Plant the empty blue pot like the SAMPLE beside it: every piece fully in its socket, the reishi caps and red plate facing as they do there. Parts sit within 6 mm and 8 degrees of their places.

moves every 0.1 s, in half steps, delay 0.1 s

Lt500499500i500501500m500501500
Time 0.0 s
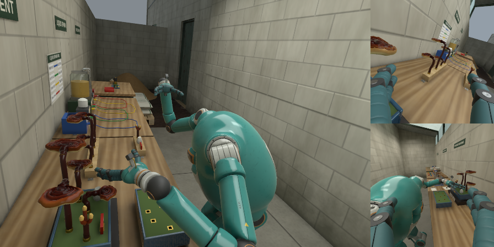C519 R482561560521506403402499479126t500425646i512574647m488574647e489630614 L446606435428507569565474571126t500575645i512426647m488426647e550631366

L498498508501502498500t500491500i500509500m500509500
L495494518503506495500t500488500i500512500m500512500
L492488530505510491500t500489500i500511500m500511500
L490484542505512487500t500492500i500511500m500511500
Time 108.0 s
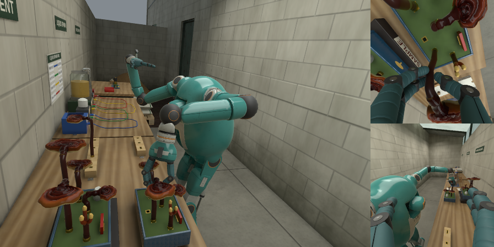C519 R434533620555507417416498445126t500425646i512574647m488574647e428599665 L485609406489596472597504474009t500512645i512486646m488487647e559547455

Lt500514500i500487500m500487500
Lt500514500m500487500
Li500492500m500491500
Lt500505500m500496500
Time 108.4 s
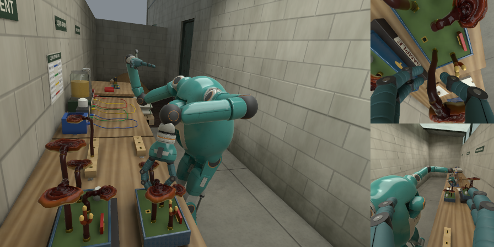C519 R434533620555507417416498445126t500425646i512574647m488574647e428599665 L485609406489596472597504474033t500525645i512475646m488476647e559547455

hold
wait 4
L502498501
L502494501
L502484505
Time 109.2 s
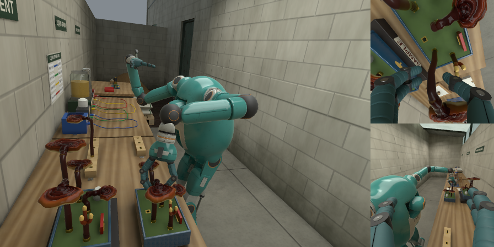C519 R434533620555507417416498445126t500425646i512574647m488574647e428599665 L485609407489595472597504474037t500528645i512473646m488474647e559547455

L500476512
L498468529500502500500
L491466548501506498500
L480472569498516496500
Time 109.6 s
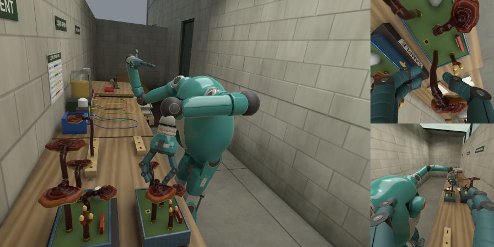C519 R434532620555507417416498445126t500425646i512574647m488574647e428599665 L485603411489595472596503473037t500528645i512473646m488474647e560544456

L469480584497524494500
L458484591497530494500
L452490593497534494500
L451492592498534495500
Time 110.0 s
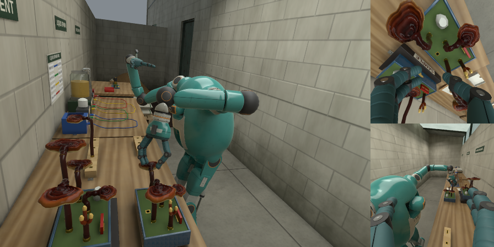C519 R434533620555507417416498445126t500425646i512574647m488574647e428599665 L477599430487595472589499455037t500528645i512473646m488473647e559543456

L446492591499534497500
L441494588498536499500
L440496586500536500500
L438494582502536501500
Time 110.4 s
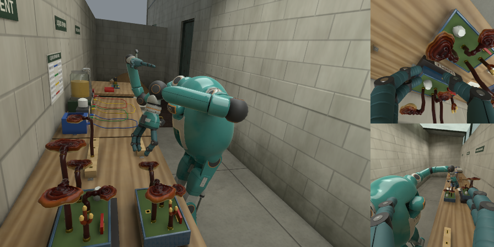C519 R434533620555507417416498445126t500425646i512574647m488574647e428599665 L464597449482595475574496433037t500528645i512473646m488473647e550551453

L436494581502536501500e429528499
L432494579502536501500e425524503
L431492578503534502500
L428490574504534500500
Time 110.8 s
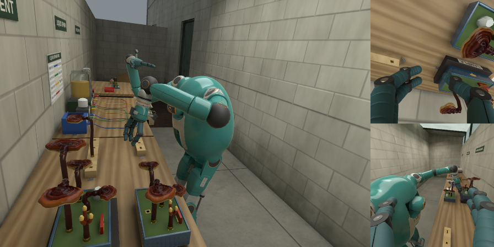C519 R434533620555507417416498445126t500425646i512574647m488574647e428599665 L449596467475595482553498415037t500528645i512473646m488473647e534558452

L426490571505536498500
L423488571506536497500
L421488570505536496500
L420488568505536496500
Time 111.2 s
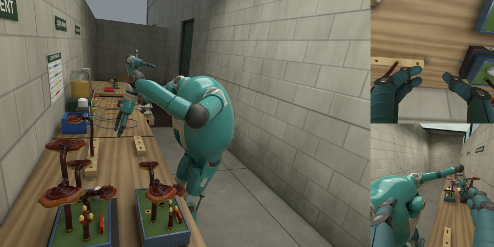C519 R434532620555507417416498445126t500425646i512574647m488574647e428599665 L432593484474596493528501404037t500528645i512473646m488473647e515562457

L420488565503536495500
L418486564503536495500
L417486566500534496500
L418488564498534496500
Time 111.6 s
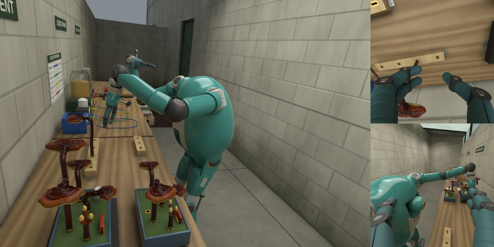C519 R434532620555507417416498445126t500425646i512574647m488574647e428599665 L414590498478597503501503400037t500528645i512473646m488473647e494561467

L422490561497532498500
L435496555497524501500
L450502548498514503500
L468510532499506502500
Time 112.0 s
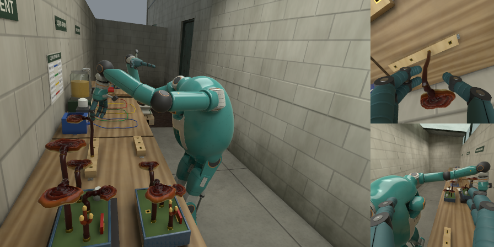C519 R434533621555507417416498445126t500425646i512574647m488574647e428599665 L399589511480598505480501402037t500528645i512473646m488473647e478556483

L485512519
L493508508
hold
L500502500
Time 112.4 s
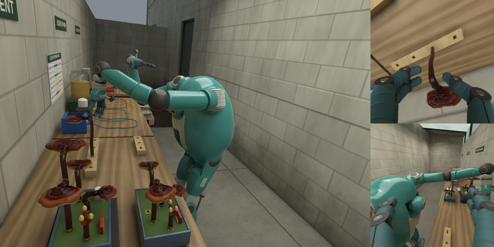C519 R434533620555507417416498445126t500425646i512574647m488574647e428599665 L395591515480598505478501402037t500528645i512473646m488473647e474556488

hold
L500502500t500496500i500503500m500504500
L493516501499502502500t500495500i500504500m500505500
L487532502m500505500
L485540503t500495500i500504500m500505500
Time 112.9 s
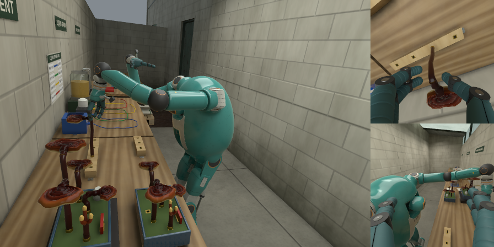C519 R434532620555507417416498445126t500425646i512574647m488574647e428599665 L395592515479598505478500403032t500525645i512475646m488476647e474557488

L487536502t500495500i500504500m500505500
L492528502t500495500i500504500m500505500
L496518500t500495500i500504500m500505500
L498510499t500495500i500504500m500505500
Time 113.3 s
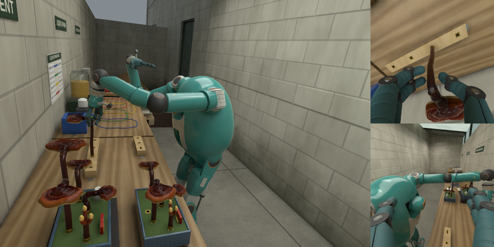C519 R434533620555507417416498445126t500425646i512574647m488574647e428599665 L392600516479598505477500403022t500519645i512479646m488482647e473561490

Lt500495500i500504500m500505500
Lt500495500i500504500m500505500
Lt500495500i500504500m500505500
Lt500495500i500504501m500505500
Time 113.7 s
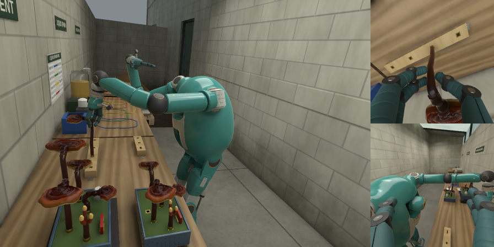C519 R434532620555507417416498445126t500425646i512574647m488574647e428599665 L392601516479598505477500403011t500513645i512484646m488487647e473561490

Lt500501500i500504501m500500499
Lt500498499i500501500m500502499
Lt500493497i500504498m500505498
Lt500490496i500504497m500507498
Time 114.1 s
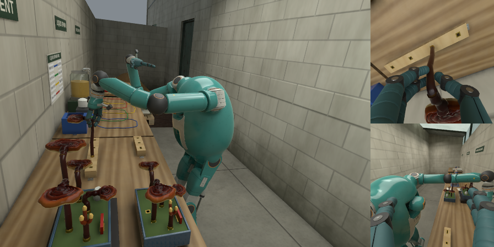C519 R434533620555507417416498445126t500425646i512574647m488574647e428599665 L392601516479598505477500403008t500512646i512487647m488489647e473561490

hold
Li500506498
Li500507498
L500496500
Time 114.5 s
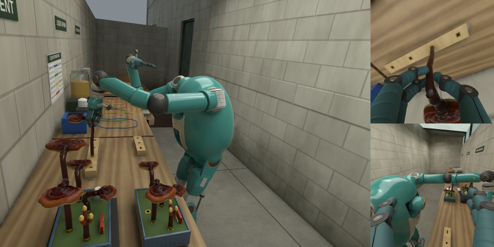C519 R434533620555507417416498445126t500425646i512574647m488574647e428599665 L392602516479598505477500403004t500509645i512486646m488491646e473561490

L500486500
L500472500
L500452500
L502436497498502499500
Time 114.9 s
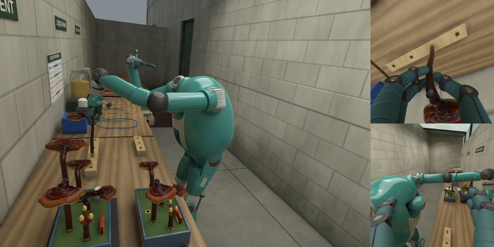C519 R434533620555507417416498445126t500425646i512574647m488574647e428599665 L392597516479598505477500403004t500509645i512486646m488491646e473560490

L510430483498508499500
L520432465500514500500t500492497i500508497m500506498
L534440444500524500500t500491496m500507497
L547450425500534500500t500490495i500509496
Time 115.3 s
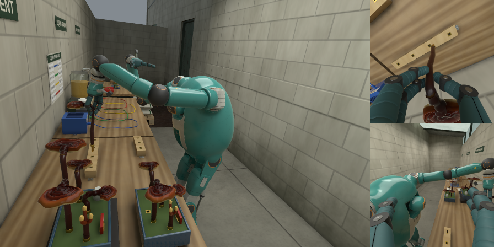C519 R434533621555507417416498445126t500425646i512574647m488574647e428599665 L395582510480598506469500405003t500509645i512487646m488491646e474552489

L554462416500538500500i500510496m500507497
L560474414500538500500
L563484414501538498500t500490496e559490444
L565490413501538498500e560486447
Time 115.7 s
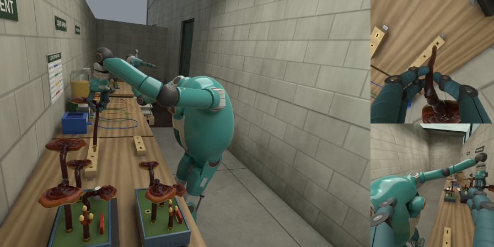C519 R434533620555507417416498445126t500425646i512574647m488574647e428599665 L407575492482598512444500417002t500509644i512487646m488492646e484549477

L569492415500538500500t500492497i500509497m500505498e564482451
L570498418498538499500t500494498i500508497m500504499e561488457
L570498418498538499500e560486463
L571508419499540497500e557490468
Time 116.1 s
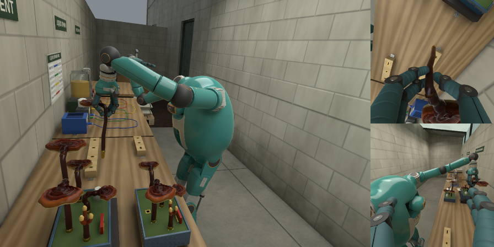C519 R434532620555507416416498445126t500425646i512574647m488574647e428599665 L423573474487598517422500437003t500509645i512487646m488492646e498545466

L573502420501540498500t500493497e555492471
L572508421501538498500m500504498e552492477
L572512421501538498500e550492480
L574506422500538500500
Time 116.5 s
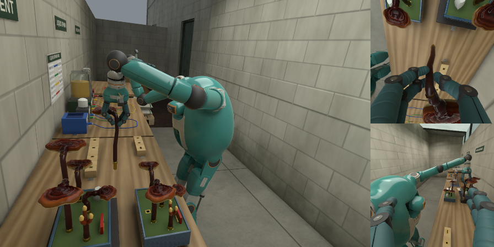C519 R434533620555507417416499445126t500425646i512574647m488574647e428599665 L439575456493598520407501462003t500509645i512487646m488492647e510544460

L576514423498538499500
L576514423498540499500e541492489
L576516423498540499500e537490491
L574518427498538499500e532498493
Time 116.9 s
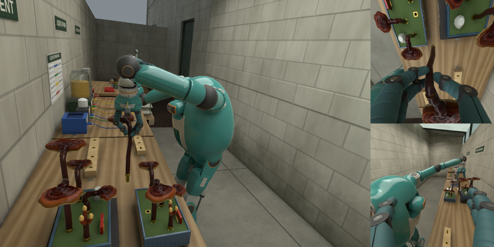C519 R434532620555507417416498445126t500425646i512574647m488574647e428599665 L456578439499598521400501491003t500509645i512487646m488492646e521542457

L575520428499538497500
L573520431501536498500
L563520441500528500500m500503499
L550518452498520499500
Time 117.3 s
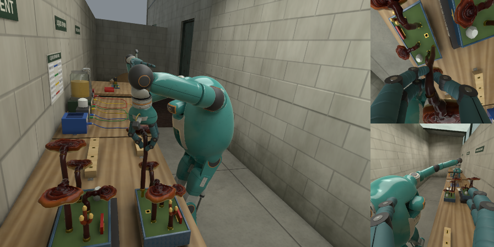C519 R434533620555507417416498445126t500425646i512574647m488574647e428599665 L472582424506597522402502517003t500509645i512487646m488492646e527543455

L535516467
L522514481498504499500
L510508490
hold
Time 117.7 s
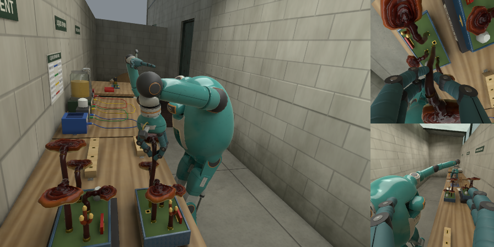C519 R434533620555507417416498445126t500425646i512574647m488574647e428599665 L480585417508598520403502524003t500509645i512486646m488492647e530544455

hold
hold
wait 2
L498500495502498501500
L496500491504498500500
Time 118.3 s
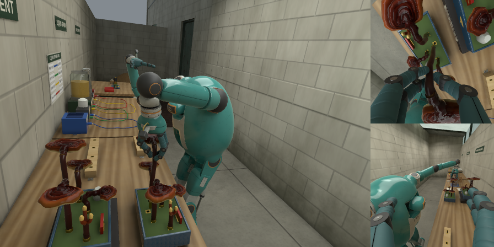C519 R434533620555507417416498445126t500425646i512574647m488574647e428599665 L480586417508598520403503524003t500509645i512487646m488492647e530544455

L494502490504498500500
L495502493503498499500
L497502494503498499500
L497502494
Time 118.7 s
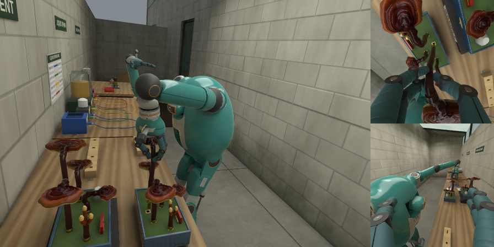C519 R434533620555507417416498445126t500425646i512574647m488574647e428599665 L479586415507597523403502523003t500509645i512487646m488492647e525544455

L497502494502498501500
L498504496
L499506497
L501508498
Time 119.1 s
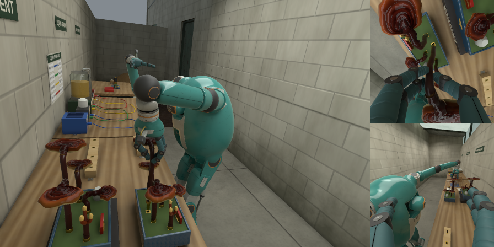C519 R434533620555507417416498445126t500425646i512574647m488574647e428599665 L478587414507597524402501521003t500509645i512487646m488492647e522545456

L500508500
L500508500
L500508500
L500508500
